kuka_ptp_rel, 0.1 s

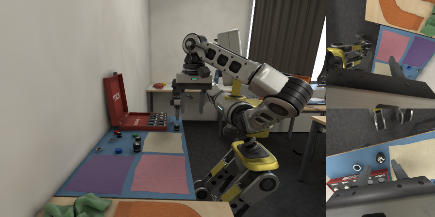R joints -37 138 52 126 -57 72 -113, 327 -163 96, 0 1 -100, 3 100 1, 60. L joints 169 59 -131 98 130 -115 -58, 314 337 291, 0 0 -100, 100 -3 0, 50. Torso joints 299. Base. Camera 404 918 466, 1 -96 -28, -100 -1 0

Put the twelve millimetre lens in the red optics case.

R: PTP_REL {A1 -0.90, A2 0.25, A3 -0.87, A4 0.65, A5 -1.39, A6 -1.47, A7 0.63}
